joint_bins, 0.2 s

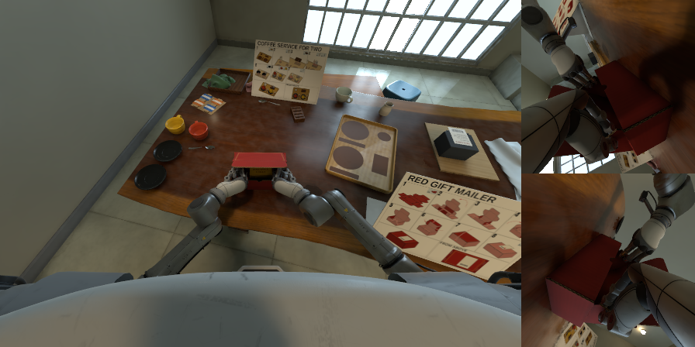R joints 1 30 -32 104 -164 8 107, 550 -91 111, 97 -7 -22, 8 100 0, 0, tips 16 34 133, 24 47 133, 7 48 131, -11 45 62. L joints -5 21 -38 99 -43 -3 -25, 553 96 112, 98 5 -21, -5 100 0, 0, tips 16 -33 133, 25 -46 133, 6 -46 132, -11 -44 62. Torso joints 821. Base. Head 0 57. Camera 121 0 756, 54 0 -84, 0 -100 0

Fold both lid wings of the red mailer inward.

127 127 129 127 129 126 124 0 128 128 128 128 128 128 128 128 128 128 129 127 126 125 131 127 126 131 126 0 128 127 128 128 127 129 128 128 128 128 127 127 128 128 128 128 128 128
